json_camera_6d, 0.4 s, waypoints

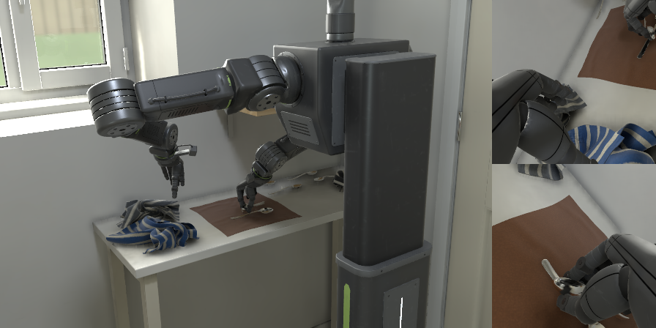R 2 135 1600, 3 96 26, -67 -18 72, 2, tips 14 30 104, 20 42 105, 6 48 104, -9 36 47, -18 35 43. L -186 67 1438, 4 96 29, -5 29 -96, 81, tips 13 10 103, 18 -89 104, 3 -90 105, -11 -90 102, -24 -88 86. Base. Camera 1420, -3 -96 -29
{"right": {"position": [0.002, 0.135, 1.600], "rotation": [-0.743, 0.200, -0.639, -0.669, -0.177, 0.722], "gripper": 0.002, "thumb": [0.014, 0.030, 0.104], "index": [0.020, 0.042, 0.105], "middle": [0.006, 0.048, 0.104], "ring": [-0.009, 0.036, 0.047], "little": [-0.018, 0.035, 0.043]}, "left": {"position": [-0.186, 0.067, 1.438], "rotation": [0.998, -0.020, -0.056, -0.048, 0.287, -0.957], "gripper": 0.081, "thumb": [0.013, 0.010, 0.103], "index": [0.018, -0.089, 0.104], "middle": [0.003, -0.090, 0.105], "ring": [-0.011, -0.090, 0.102], "little": [-0.024, -0.088, 0.086]}, "base": [0.000, 0.000, 0.000]}

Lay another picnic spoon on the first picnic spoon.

{"right": {"position": [-0.004, 0.139, 1.600], "rotation": [-0.742, 0.200, -0.640, -0.669, -0.177, 0.722], "gripper": 0.000, "thumb": [0.016, 0.039, 0.101], "index": [0.018, 0.037, 0.103], "middle": [0.005, 0.047, 0.103], "ring": [-0.009, 0.036, 0.047], "little": [-0.018, 0.035, 0.043]}, "left": {"position": [-0.186, 0.067, 1.438], "rotation": [0.998, -0.020, -0.056, -0.048, 0.288, -0.957], "gripper": 0.081, "thumb": [0.013, 0.010, 0.103], "index": [0.018, -0.089, 0.104], "middle": [0.003, -0.090, 0.105], "ring": [-0.011, -0.090, 0.102], "little": [-0.024, -0.088, 0.086]}, "base": [0.000, 0.000, 0.000]}
